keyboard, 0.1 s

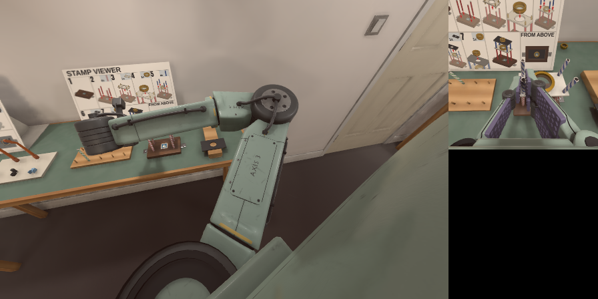R -298 359 441, -17 56 81, 98 0 21, 7. Base. Camera 514, 0 74 68, 100 0 0

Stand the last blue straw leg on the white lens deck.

> x7
